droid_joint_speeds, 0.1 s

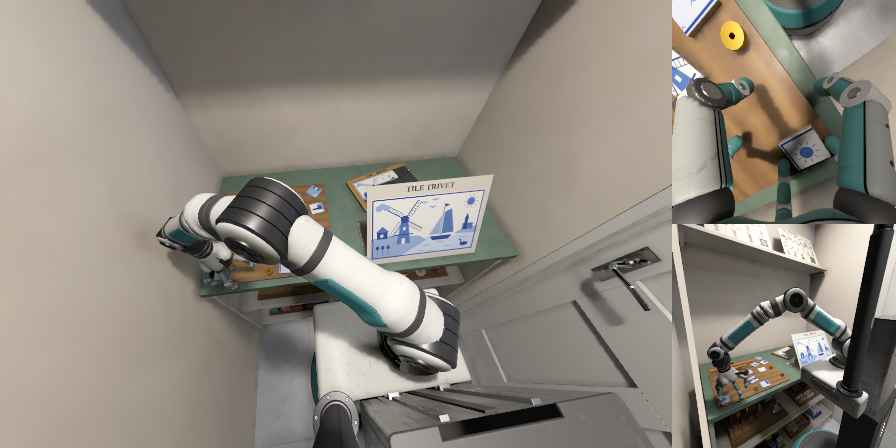R joints -60 48 82 -6 60 -23, 366 491 37, -1 -21 -98, 5 98 -21, 114, tips 0 -65 147, 61 -20 146, 38 52 146, -38 53 146, -61 -20 146. Torso joints 644. Base. Head -8 56. Camera 12 181 777, 55 -8 -83, -13 -99 0

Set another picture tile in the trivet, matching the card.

[0.01, 0.03, -0.01, 0.00, -0.02, 0.00, 0.38, 0.000, 0.031, 0.000, -0.029, 0.008, 0.000, -0.025, -0.032, 0.000, 0.025, -0.028, 0.000, 0.031, 0.009, 0.000, 0.000, 0.000, 0.000, 0.00, 0.00, 0.00]
